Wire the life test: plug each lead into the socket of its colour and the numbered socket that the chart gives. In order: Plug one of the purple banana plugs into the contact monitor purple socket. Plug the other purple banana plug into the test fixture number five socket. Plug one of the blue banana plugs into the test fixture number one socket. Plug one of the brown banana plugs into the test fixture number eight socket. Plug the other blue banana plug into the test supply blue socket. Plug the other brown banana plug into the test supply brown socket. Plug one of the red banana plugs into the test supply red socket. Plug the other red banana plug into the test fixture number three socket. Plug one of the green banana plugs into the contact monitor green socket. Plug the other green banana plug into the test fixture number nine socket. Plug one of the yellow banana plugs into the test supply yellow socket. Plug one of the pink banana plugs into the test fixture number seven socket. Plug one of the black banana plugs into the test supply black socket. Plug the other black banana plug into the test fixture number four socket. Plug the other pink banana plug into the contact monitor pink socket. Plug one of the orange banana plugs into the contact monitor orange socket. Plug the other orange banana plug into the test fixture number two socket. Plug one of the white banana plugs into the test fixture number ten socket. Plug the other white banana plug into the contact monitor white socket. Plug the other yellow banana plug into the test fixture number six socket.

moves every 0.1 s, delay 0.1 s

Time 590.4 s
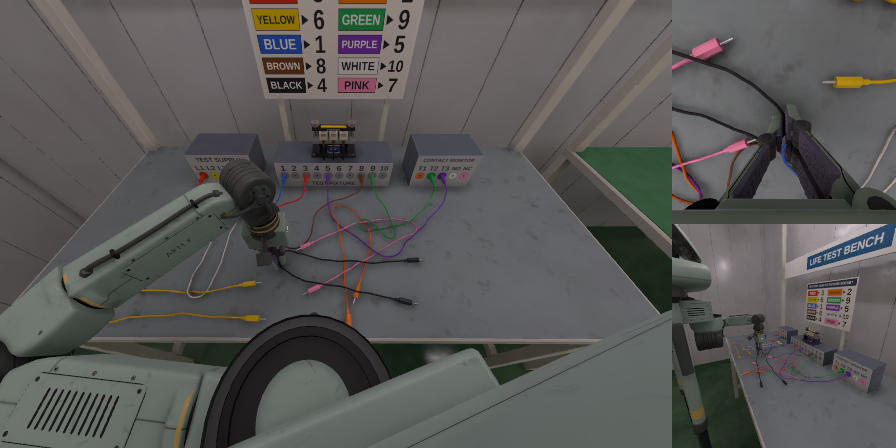C552 R466626318500600500401501486002e406578251 E482552

R500500501500499500522
hold
R500500500
hold
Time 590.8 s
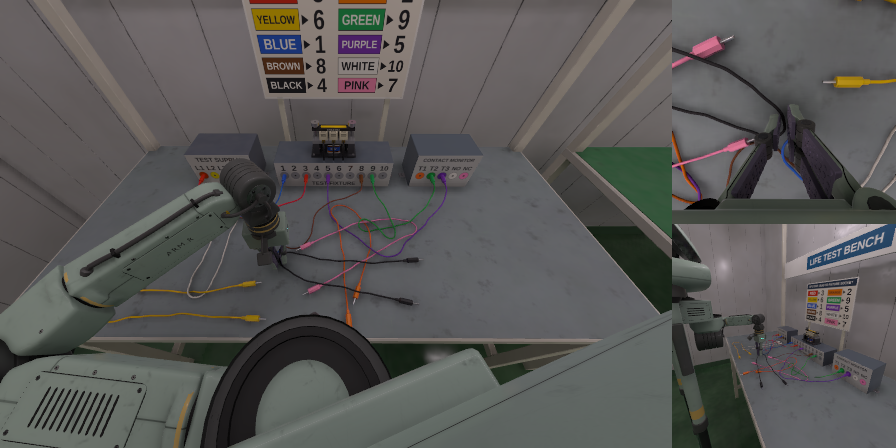C552 R466626318500600500401500486012e406578251 E482552

hold
hold
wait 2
R500493500
R500483500500501501512e501485503
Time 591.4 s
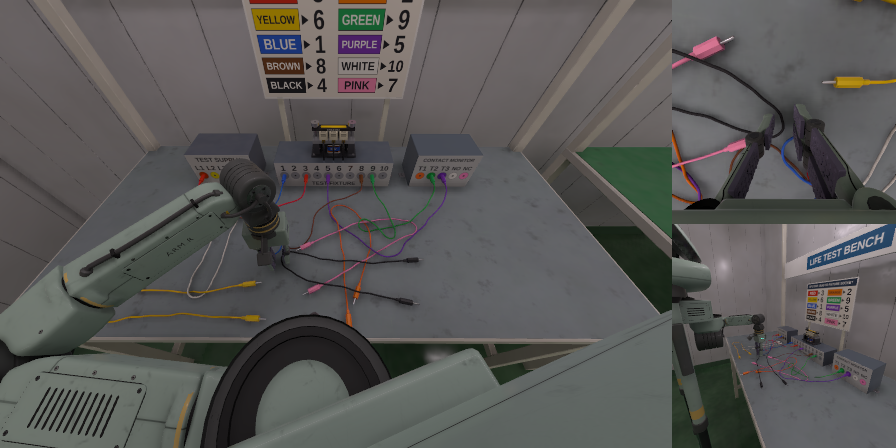C552 R466626318500600500401501486024e406577251 E482552

R500469500e502465500
R499461499499503500500e503461497
R496465497499513500500e503472494
R493476495500524500500e503480488
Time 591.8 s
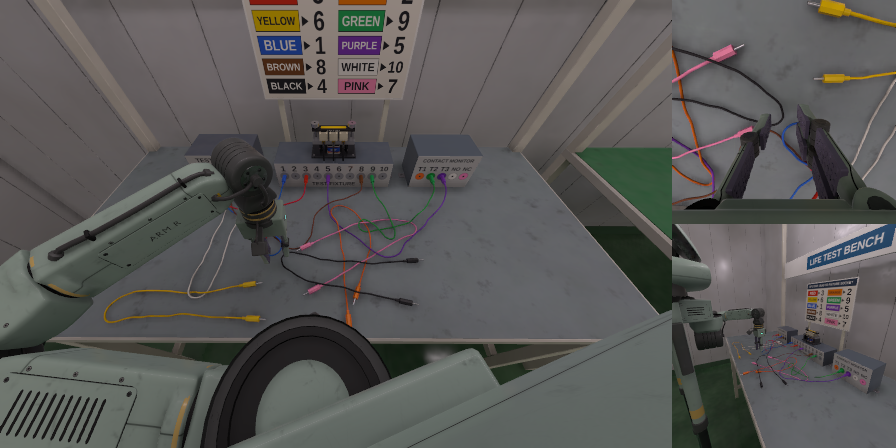C552 R465612318499600500400499490036e407564250 E482552

R490488493500535500500e501491484
R487497490499544500500e500498480
R485501489499549499500e500505479
R484503489499550500500e500503477
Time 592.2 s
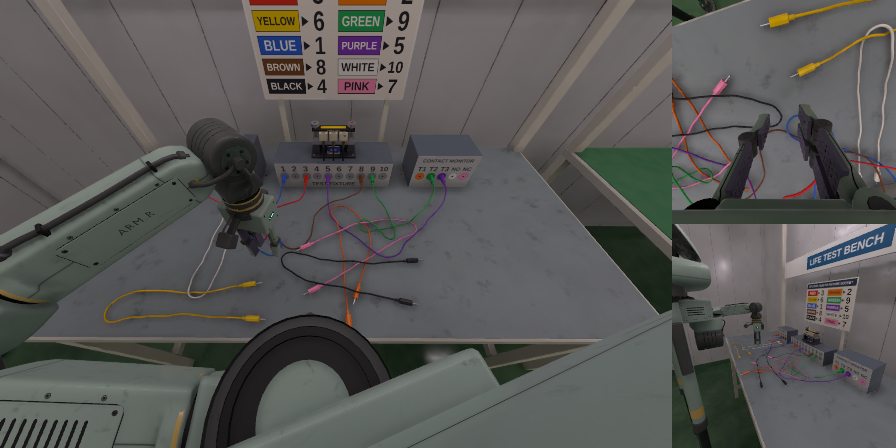C552 R461608315499600500406499535036e407562244 E482552

R483504488500550500500e502500474
R481507486500548500500e503503472
R478512483500540500500e503513469
R477517483500530500500e505509466
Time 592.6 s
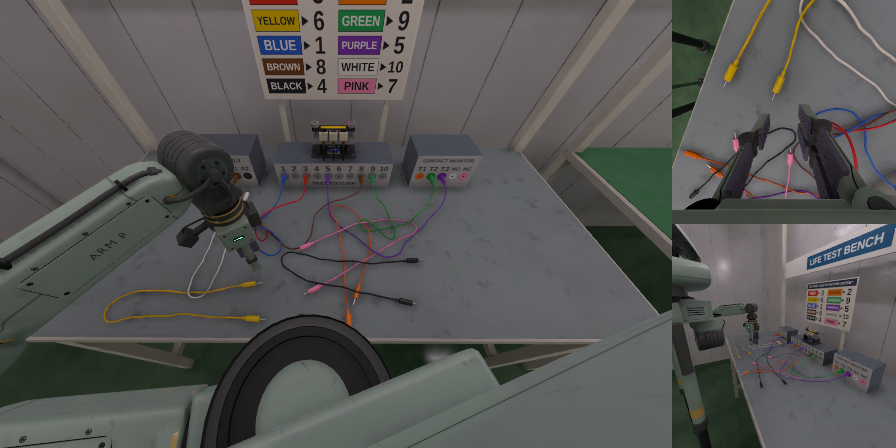C552 R453611309500600500460500592036e408565230 E482552

R480516485500521500500e507503471
R486511490500511501500
R493505495500504501500
hold
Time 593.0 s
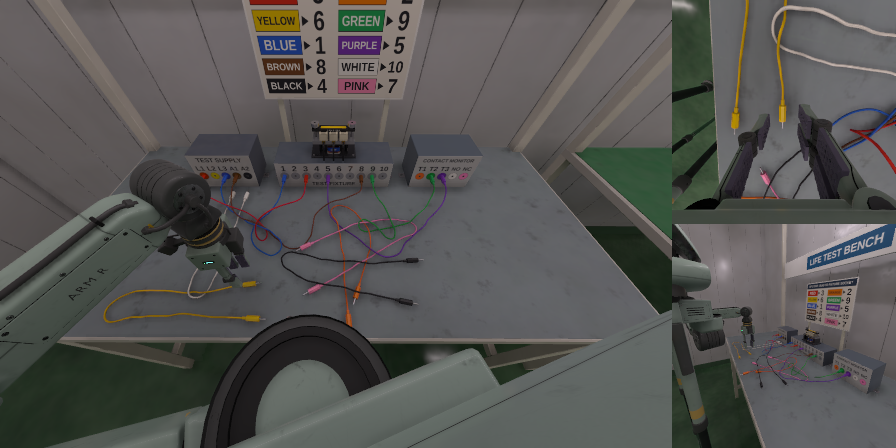C552 R445616303500600500485500599036e410567221 E482552

hold
hold
hold
R501506500500500500491
R501512500
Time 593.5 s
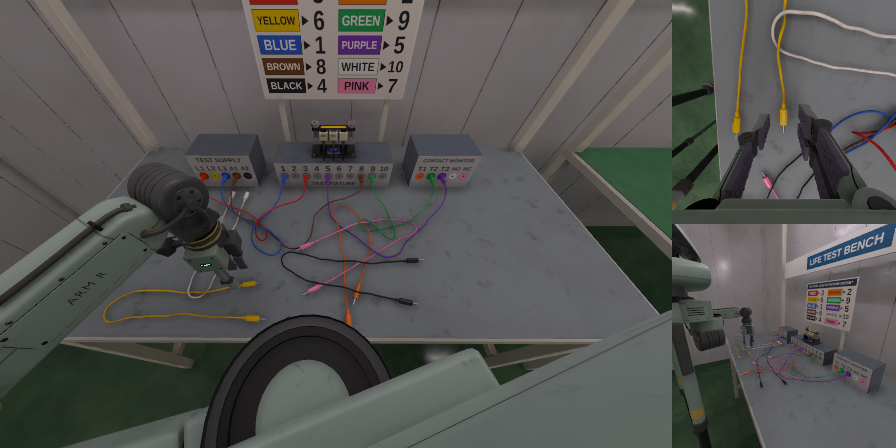C552 R445616303499600500485500599036e410567221 E482552

R500521500
R500526500
R501522500500501500500
R501514500500501500473
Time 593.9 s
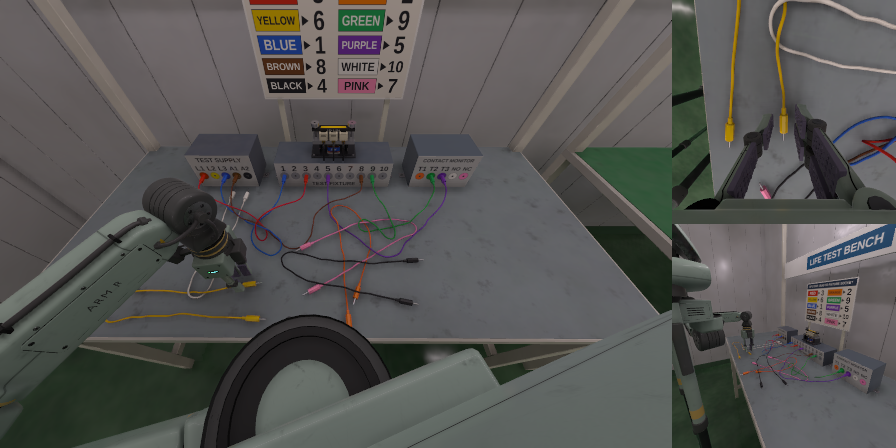C552 R446624303500600500485500599027e410571221 E482552

R500507500500500500500e500499498
Re500499498
hold
R500500500
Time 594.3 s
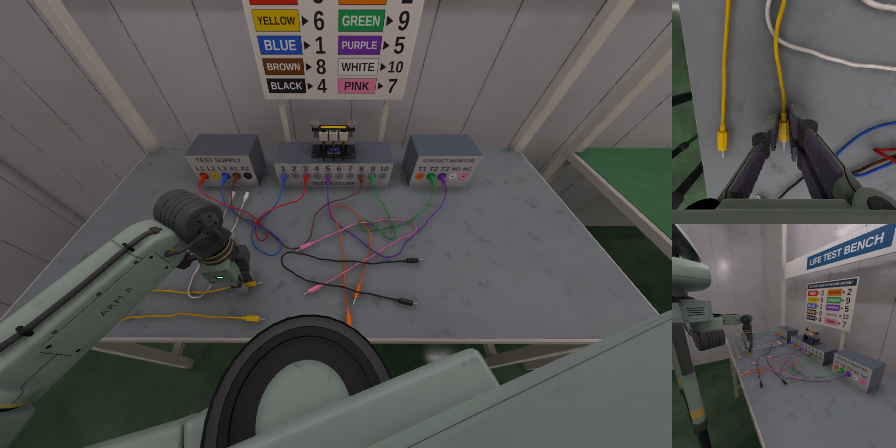C552 R446628303500600500486500599012e410573220 E482552

hold
hold
R500491500
R499481501
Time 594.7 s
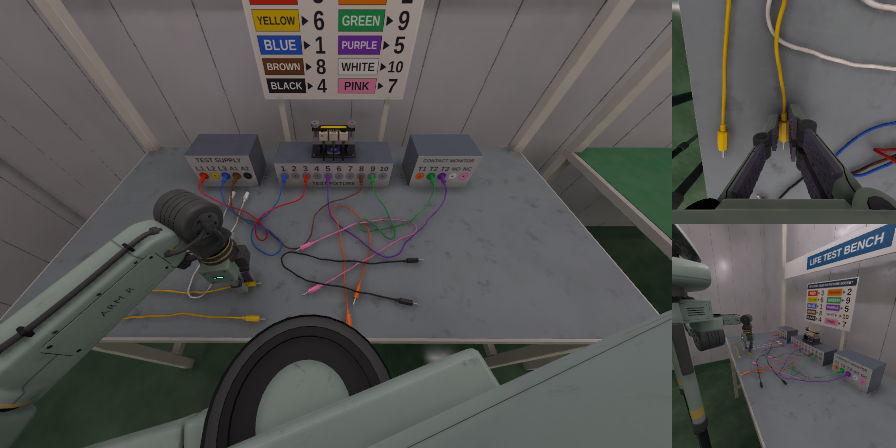C552 R446628303500600500485500599011e410573221 E482552

R496469506500496500500e500481506
R491462514500491500500e499476512
R483468528500483499500e497478522
R475482540500476499500e496483532
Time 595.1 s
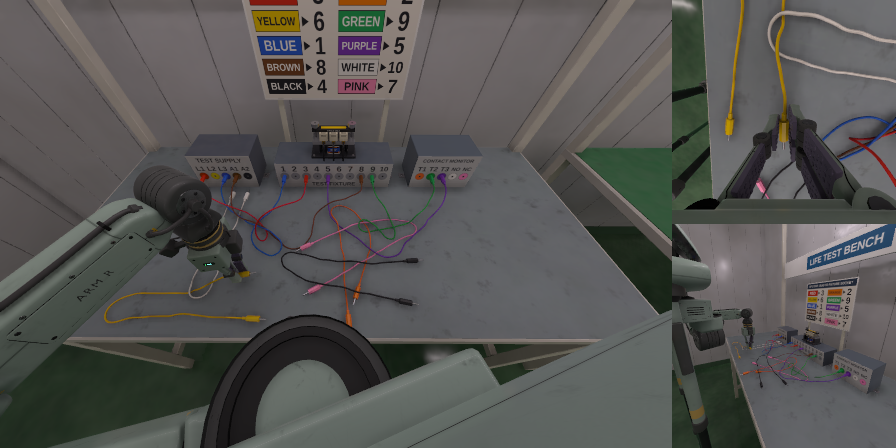C552 R443615307500600500477500597011e409565226 E482552

R470492548500471500500e496485538
R469497550500470501500e497488539
R468498550501469501500e499490540
R467498550501469501500e501491540
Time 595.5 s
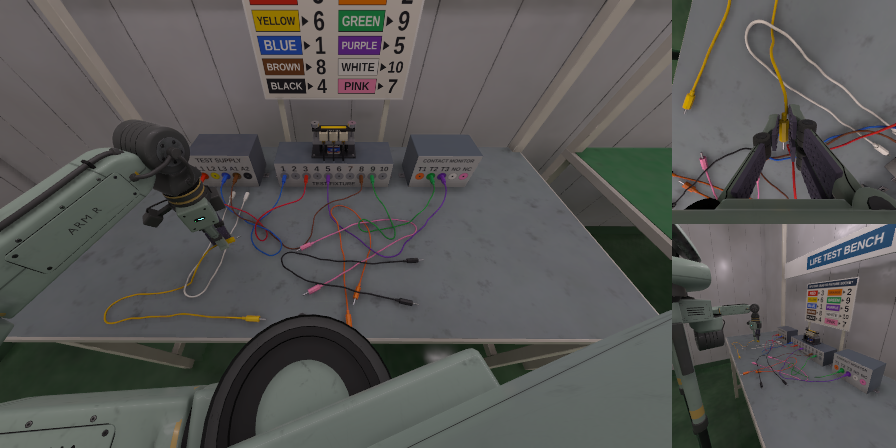C552 R432611325501600499443501582011e408560239 E482552

R467498551501469501500e502495542
R468499550501470501500e504496543
R467499551501468501500e507496546
R468500550501469501500e509499546
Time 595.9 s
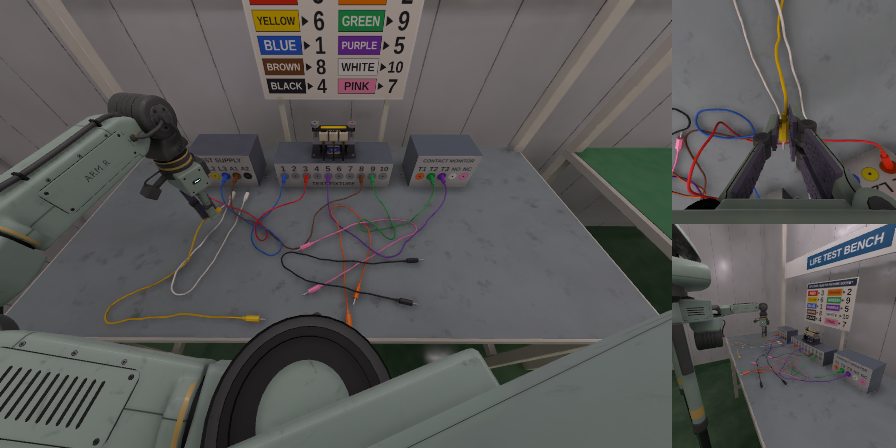C552 R417610349501600499410502544011e410557262 E482552

R470502549501472502500e511502546
R474506547501476502500e513506546
R482513543501483501500e514510543
R489519537501489501500e514511537
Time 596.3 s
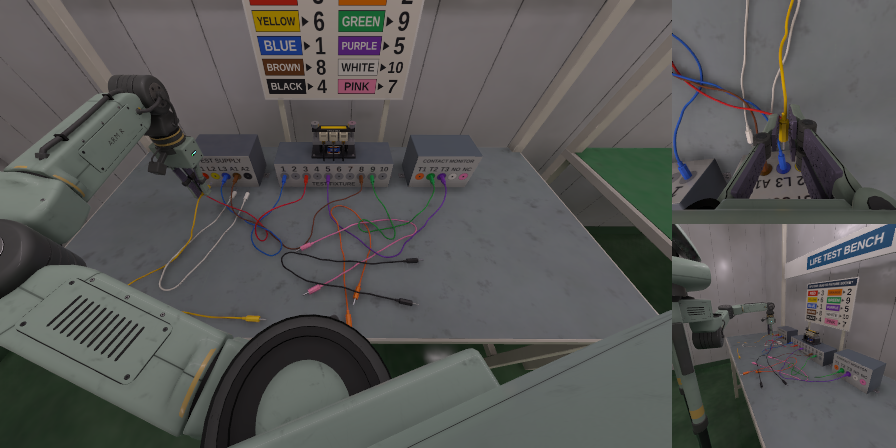C552 R406611367501600500401501510011e414558277 E482552

R495519527
R498515518
R499509509500499501500
hold
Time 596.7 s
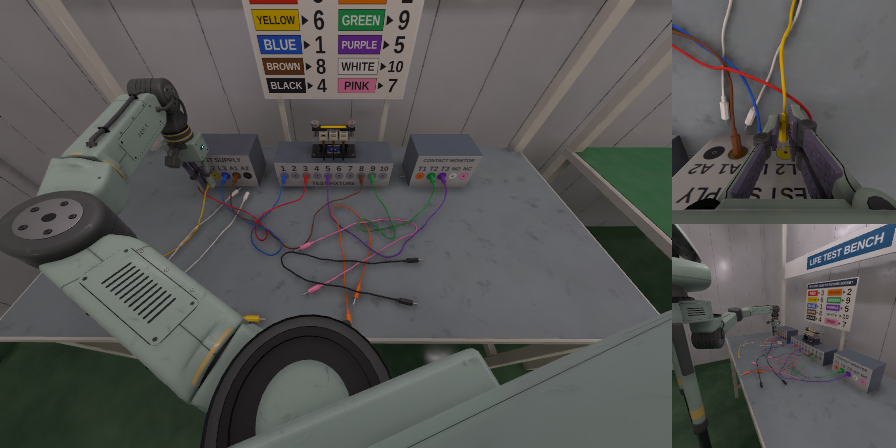C552 R403618379500600500400500501011e419562291 E482552

hold
hold
hold
hold
R500500502500499500500
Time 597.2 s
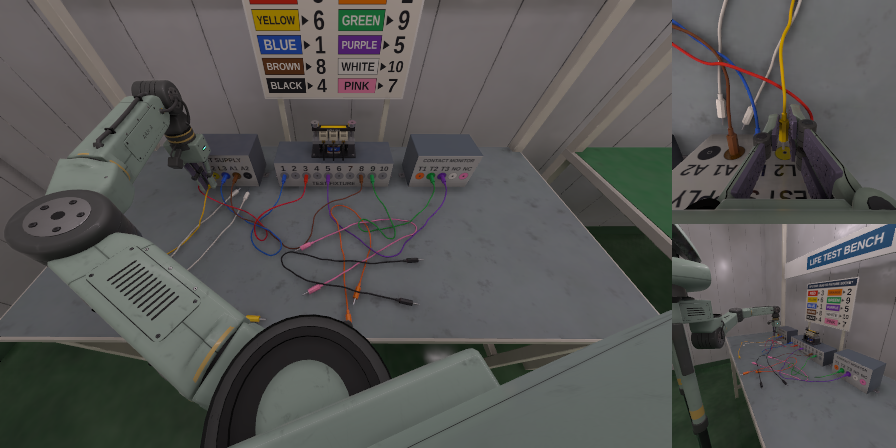C552 R403618380500600500400500500011e419562291 E482552

R499500504
R499500506500499500500
R500500506
R500500506
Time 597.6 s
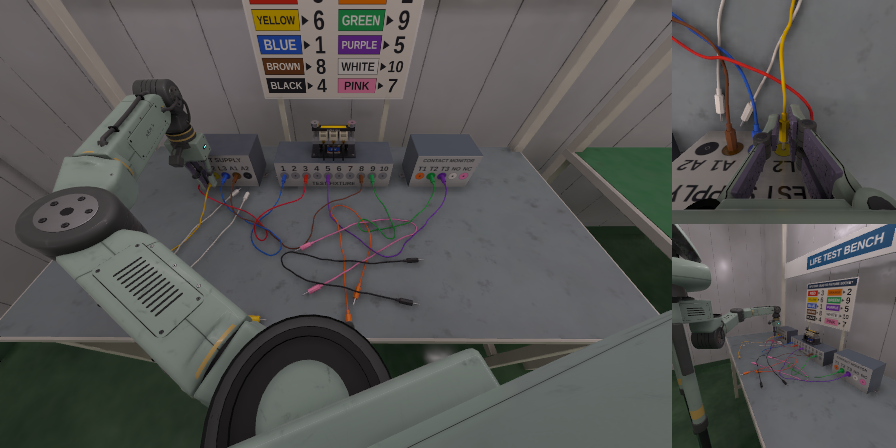C552 R403618381500600500400500498011e420563292 E482552

R500500506
R500500506
R501500508
R501500508
